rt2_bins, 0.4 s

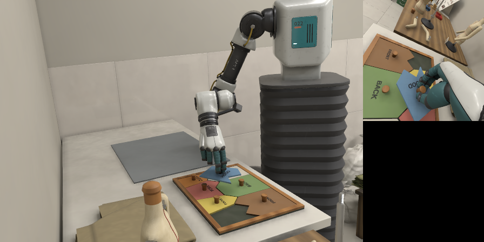R 398 -295 86, -1 4 -100, 97 24 0, 7, tips 15 34 124, 24 57 125, 6 56 126, -10 42 60, -22 40 54. Base. Camera 1309 -181 483, -94 -23 -25, -22 97 -8

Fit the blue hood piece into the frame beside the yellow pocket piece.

0 159 138 128 128 127 186 255 128 128 128 128 128 128 128 128 128 128 128 128 128 128 128 128 128 128
